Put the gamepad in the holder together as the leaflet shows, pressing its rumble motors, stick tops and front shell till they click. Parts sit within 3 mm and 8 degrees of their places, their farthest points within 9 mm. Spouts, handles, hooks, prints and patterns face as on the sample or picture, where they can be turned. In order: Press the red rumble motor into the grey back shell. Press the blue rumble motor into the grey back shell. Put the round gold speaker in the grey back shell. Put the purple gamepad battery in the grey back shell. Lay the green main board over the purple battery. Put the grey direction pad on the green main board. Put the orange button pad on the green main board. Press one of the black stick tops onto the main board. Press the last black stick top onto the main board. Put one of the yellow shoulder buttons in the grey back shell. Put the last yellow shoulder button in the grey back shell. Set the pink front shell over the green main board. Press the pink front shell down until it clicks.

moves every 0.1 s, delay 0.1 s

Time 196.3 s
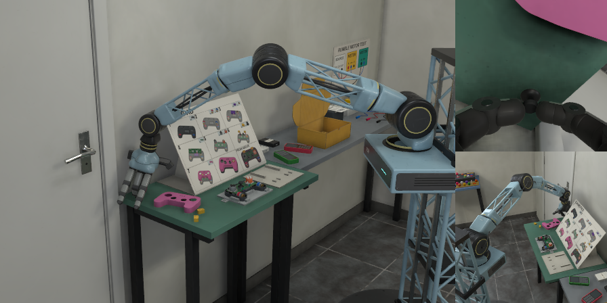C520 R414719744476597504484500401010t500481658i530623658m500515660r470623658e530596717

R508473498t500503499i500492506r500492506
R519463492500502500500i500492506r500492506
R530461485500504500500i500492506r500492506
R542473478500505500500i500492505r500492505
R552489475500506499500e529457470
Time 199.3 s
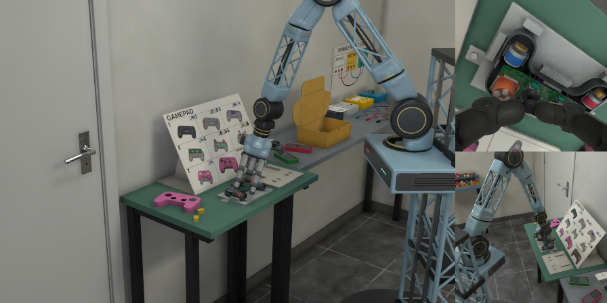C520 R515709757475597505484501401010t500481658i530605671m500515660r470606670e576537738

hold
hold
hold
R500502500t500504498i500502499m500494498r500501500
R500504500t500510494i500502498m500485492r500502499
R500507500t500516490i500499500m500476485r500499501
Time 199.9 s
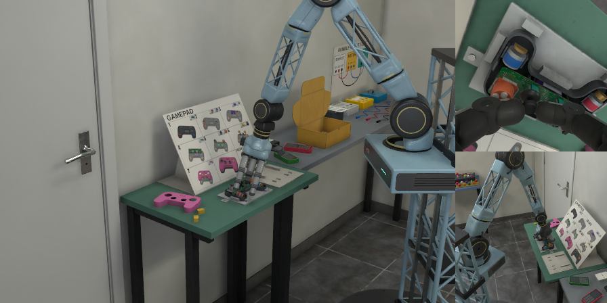C520 R515710757475597505484501401010t500481658i530606671m500515660r470607670e576537739

R500510500t500518489i500496502m500472482r500495503
R500512500i500493504r500493504
R500514500i500493504r500493504
R500516500i500493504r500495503
R501516500r500495502
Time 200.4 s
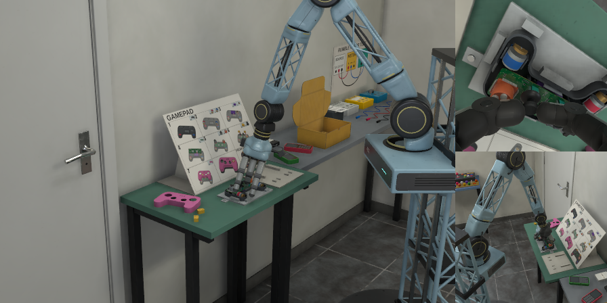C520 R514711757474597505484501401011t500482656i530600674m500516658r470600674e575538740

R501516500
hold
Ri500498500r500498501
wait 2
R501511500
R501506500
R500503500
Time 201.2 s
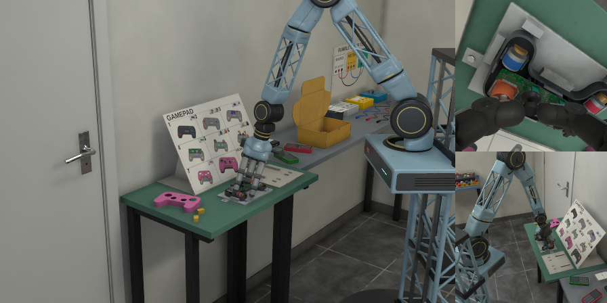C520 R515711757475597505484501401011t500482656i530594676m500516658r470595676e575538740

R500500500
R500498500
R500497501
hold
hold
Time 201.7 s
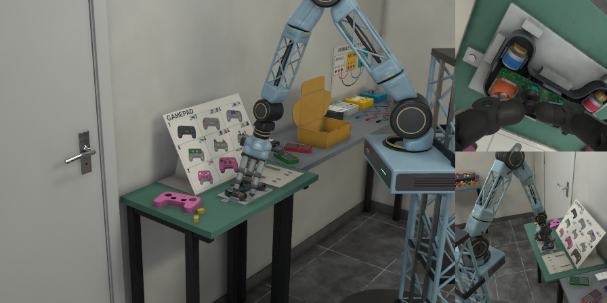C520 R515710757475597505484501401009t500482658i530594676m500514660r470595676e576537739

Rt500519487m500472480
hold
R500500500t500514491m500478486
Rt500505497m500492496
R500501500t500499500m500500501
R500502500m500501500
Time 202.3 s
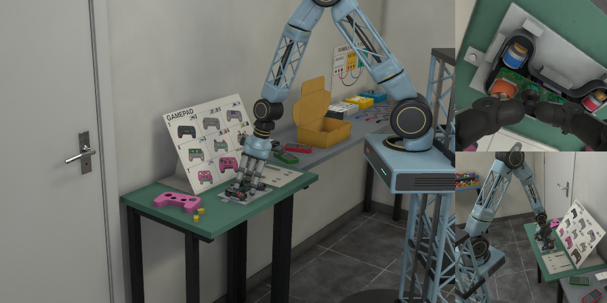C520 R515710757475597505484501401010t500481659i530594676m500514660r470595676e576537739

Rt500499500
Rt500498500m500502500
Rt500496500i500502499m500504500r500502499
R500500500m500504500
Rt500498500i500513493r500514492
R500498499t500500499i500520489r500519489
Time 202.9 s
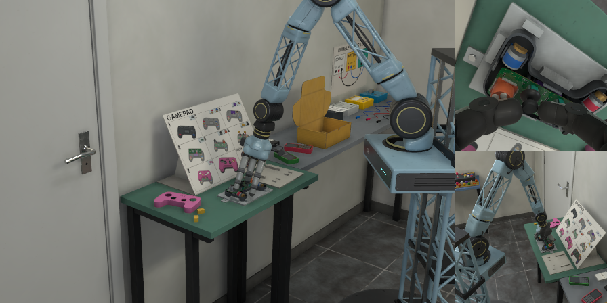C520 R515710757475597505484501401017t500478658i530596675m500518660r470596676e576537739

R498488497500500499500t500501500r500520488
R494478492500499499500t500501500i500517489r500517488
R485481480499498498500i500511492r500511491
R478491470499497496500i500509493r500507494e492502467
R471498463500496495500r500504496e487507470
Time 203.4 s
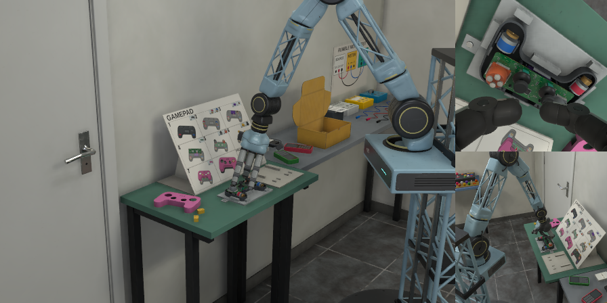C520 R512703752477597503485500401017t500478658i530620661m500519660r470620661e578534731

R468499458500496495500e484511471
R466500455499496495500i500501499r500502499
R464500453499496495500
R465500454500496495500
R465500454500496495500
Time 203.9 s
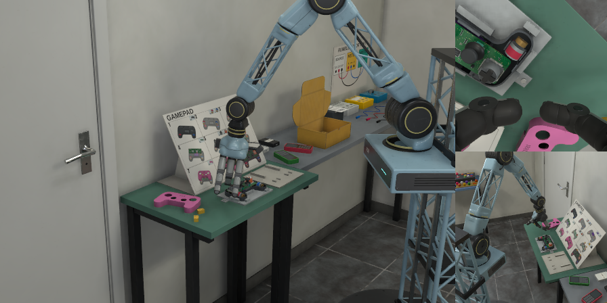C520 R492703727487599501493500400017t500479658i530623658m500519660r470625656e568542710

R465500454499496495500i500502498
R465500454499495495500e481522475
R467503456499495495500e480525475
R469510459500496496500e479528479
R477517471500497497500e481526486
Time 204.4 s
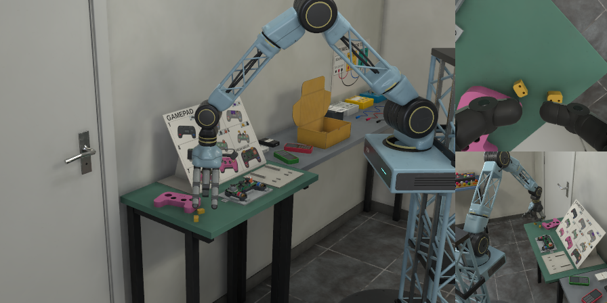C520 R473703702498600500502500400017t500479658i530623659m500519660r470625657e557555696

R489522486
R498519496
hold
R501502501
hold
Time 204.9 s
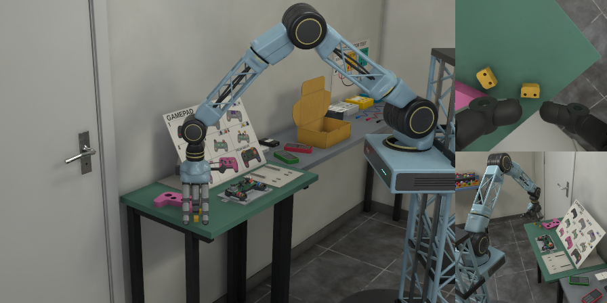C520 R469711696500600500504500400017t500479658i530623659m500519660r470625657e552562694

hold
R500506500t500497500m500503500
R500512500t500495500m500505500
R500516501
R500515501t500497500
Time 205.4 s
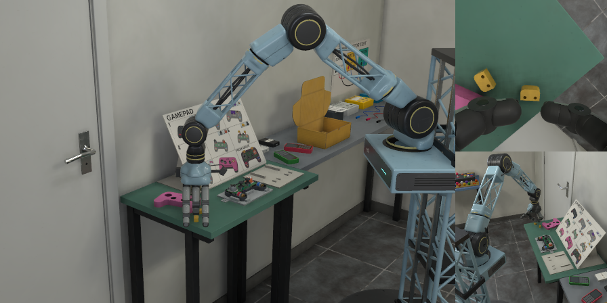C520 R469714696499600500504500400021t500477658i530623659m500521660r470625657e551563695

R500512500
R500509500
R500504500
hold
hold
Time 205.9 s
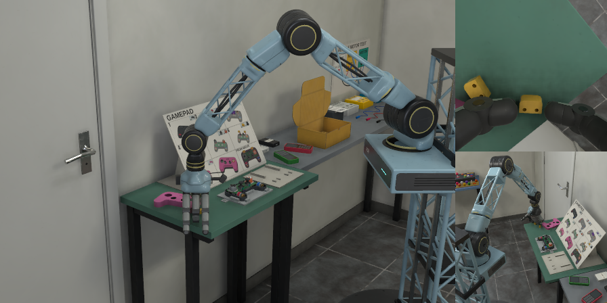C520 R469720696499600500504500400026t500474658i530623659m500524660r470625657e548566695

R500500500t500505500i500502498m500496500
R500501500t500507500m500495500
Rt500506500m500495500
Rt500504500m500495500
Rt500499499m500498499
Rt500500498i500499500m500495497r500496503
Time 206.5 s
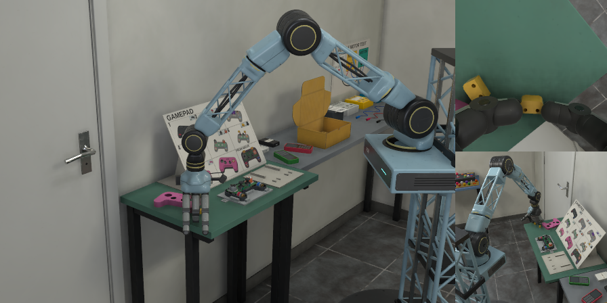C520 R469720696499600500504500400018t500479658i530622659m500520661r470625657e548566695

R500499500i500497503r500493506
R500488500t500502499i500495504r500493506
R501475501500502500500i500497502m500497499r500492506
R505465506500511500500i500497502r500492506e518478497
R510463512500522500500i500495503r500493505e521476494
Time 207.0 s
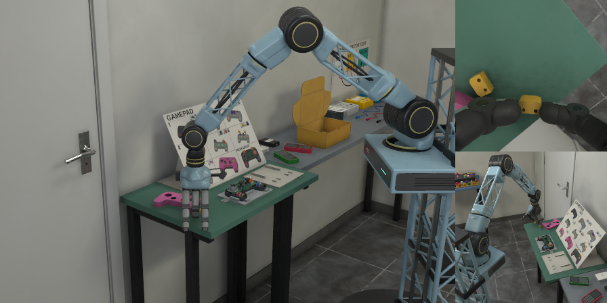C520 R469713697499600500500500400017t500478658i530616664m500518659r470616664e553560694

R516474519500534499500i500494504r500493505e519481493
R520489525500544499500i500494504e514488491
R521498527500548499500i500493504e510493490
R521500528500548500500e508495490
R521500528500548500500
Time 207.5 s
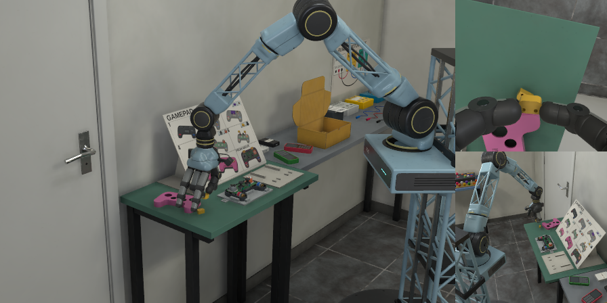C520 R479704708499600499432499427017t500478658i530608670m500519659r470608670e560553690

R521500528500548499500
R520500528501548499500
R520500528501548499500e504501487
R520500528500548500500e503502488
R520500529500548500500e501503490
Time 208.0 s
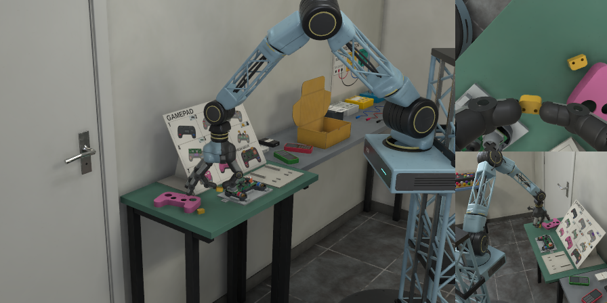C520 R490704724499600500401500510017t500478658i530605671m500519659r470608670e563553685

R519499530500548499500e499504491
R518500530500548499500e498506492
R518501530500549500500e496508493
R517500531501549500500e494509494
R516499532500548499500e492510495
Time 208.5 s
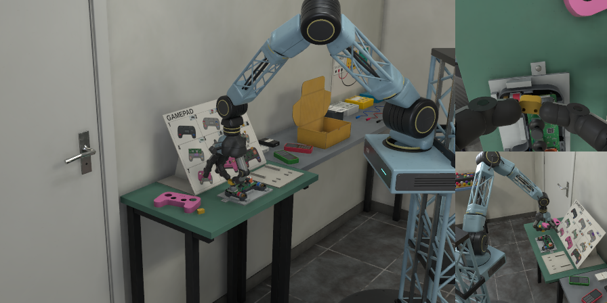C520 R501704740499600500450500586017t500478658i530605671m500519659r470608670e561556682

R514500534500548500500e489514497
R512501536500548500500e487516499
R510501537500547500500e484518502
R508504535500543500500
R506509531500537499500
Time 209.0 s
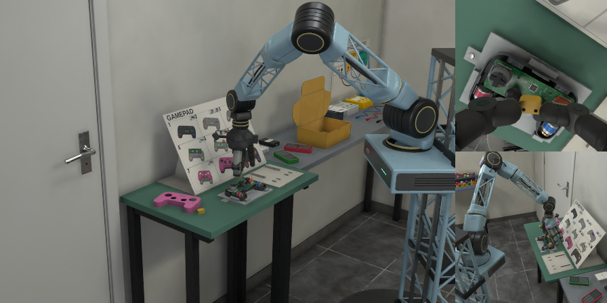C520 R507704757499600499530501595017t500478658i530605671m500519659r470608670e556563682

R504516520501523499500
R502520510501510500500
R501513502500504501500
R500504501
hold
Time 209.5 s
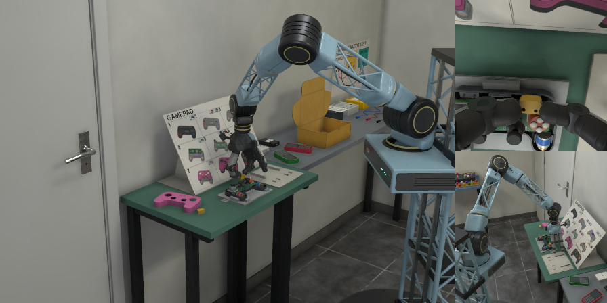C520 R509711767499600499564501577017t500478658i530605671m500519659r470608670e548570685

R500500499
hold
hold
R501502501499498500500e498502501
R501504501498497501500
